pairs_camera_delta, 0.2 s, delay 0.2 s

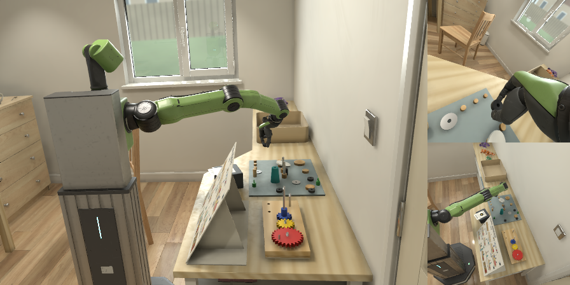R 257 6 1799, 6 94 33, -41 -28 87, 10, tips 15 30 124, 15 67 125, 6 45 63, -10 43 55. Base. Camera 737, -6 -94 -32

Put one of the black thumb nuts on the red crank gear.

position x=-3 y=-11 z=-7 rotation rx=-0.2 ry=-3.6 rz=-1.3 grip=-10 thumb thumb_x=+1 thumb_y=+14 thumb_z=-4 index index_x=+2 index_y=-13 index_z=-3 middle middle_x=+0 middle_y=+0 middle_z=+0 ring ring_x=+0 ring_y=+0 ring_z=+0 | base forward=+0 left=+0 turn_left=+0.0
